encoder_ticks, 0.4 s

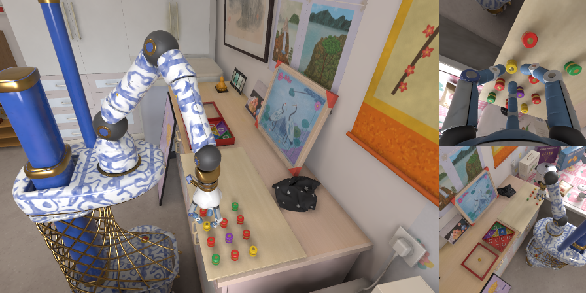R joints 19 33 -32 118 29 36 -71, 344 -287 58, 1 -1 -100, 100 0 1, 32, tips 0 -23 146, 20 12 147, -21 12 147. Torso joints 524. Base. Camera 223 -821 723, 22 79 -56, 97 -25 4
2261,2422,1685,3392,2381,2460,1243,32,0,-23,146,20,12,147,-21,12,147,524,0,0,2048

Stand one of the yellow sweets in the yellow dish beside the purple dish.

2267,2425,1690,3398,2386,2450,1236,31,0,-23,146,20,11,147,-21,12,147,524,0,0,2048
